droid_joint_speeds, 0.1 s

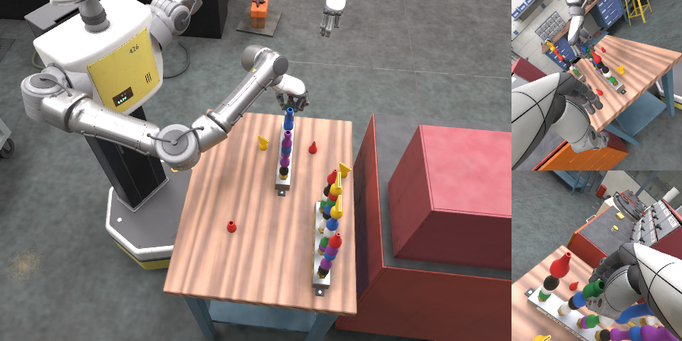R joints 86 2 -55 76 -129 81 -133, 529 296 242, -2 1 -100, 80 60 -1, 22, tips 15 30 134, 26 69 136, 7 68 134, -11 46 60. L joints 2 110 -7 80 147 -82 -82, 439 639 297, 0 0 -100, -37 93 0, 42, tips 14 -21 134, 26 -80 135, 6 -80 135, -11 -43 71. Torso joints 741. Base. Camera 987 -465 1196, -34 43 -83, 78 62 0

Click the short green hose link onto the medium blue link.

[0.01, 0.00, -0.03, 0.03, -0.04, 0.00, 0.03, 0.82, -0.010, -0.095, 0.025, 0.006, 0.051, 0.015, 0.000, 0.046, 0.016, 0.000, 0.000, 0.000, 0.00, 0.00, 0.00, 0.00, 0.00, 0.00, 0.00, 0.59, 0.000, 0.000, 0.000, 0.000, 0.000, 0.000, 0.000, 0.000, 0.000, 0.000, 0.000, 0.000, 0.002, 0.000, 0.000, 0.00]
